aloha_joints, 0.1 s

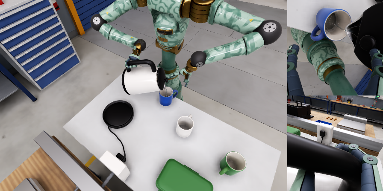R joints 73 34 -125 133 -41 -90 -172, 346 -18 271, 94 35 -5, 35 -92 20, 0, tips 0 4 90, 0 7 93. L joints 88 89 -121 140 -112 45 -15, 231 193 193, 16 -39 -91, 34 -84 42, 83, tips 0 50 96, 0 -50 97. Torso joints 551. Camera 755 430 823, -45 -41 -79, -60 79 -7
[1.539, 1.548, -2.114, 2.450, -1.947, 0.779, -0.254, 1.00, 0.000, 0.050, 0.096, 0.000, -0.050, 0.097, 1.280, 0.594, -2.175, 2.318, -0.708, -1.569, -3.007, 0.00, 0.000, 0.004, 0.090, 0.000, 0.007, 0.093, 0.551]

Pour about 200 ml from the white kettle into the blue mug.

[1.538, 1.547, -2.115, 2.450, -1.949, 0.777, -0.253, 0.99, 0.000, 0.050, 0.096, 0.000, -0.050, 0.097, 1.317, 0.573, -2.194, 2.338, -0.670, -1.596, -3.010, 0.00, 0.000, 0.024, 0.070, 0.000, -0.031, 0.050, 0.551]
